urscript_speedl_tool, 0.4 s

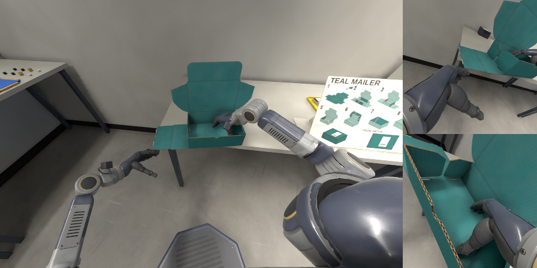R 104 500 463, -1 100 3, -60 -3 80, 96, tips 15 -11 122, 21 106 124, 4 107 125, -13 106 122, -28 105 102. L -206 537 308, 86 50 12, 14 0 -99, 96, tips 15 12 123, 21 -106 124, 4 -107 125, -13 -107 122, -28 -104 102. Base. Camera 1295, 0 74 67, 100 0 0

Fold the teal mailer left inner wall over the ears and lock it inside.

speedl(in_tool([0.000, 0.000, 0.000, 0.00, 0.00, 0.00]), a=5) # right
rq_move(23) # right
set_thumb([0.000, 0.000, 0.000]) # right
set_index([0.000, 0.000, 0.000]) # right
set_middle([0.000, 0.000, 0.000]) # right
set_ring([0.000, 0.000, 0.000]) # right
set_little([0.000, 0.000, 0.000]) # right
speedl(in_tool([0.080, -0.017, -0.037, -0.01, 0.02, 0.00]), a=5) # left
rq_move(0) # left
set_thumb([0.000, 0.000, 0.000]) # left
set_index([0.000, 0.000, 0.000]) # left
set_middle([0.000, 0.000, 0.000]) # left
set_ring([0.000, 0.000, 0.000]) # left
set_little([0.000, 0.000, 0.000]) # left
set_base([0.000, 0.000, 0.000])
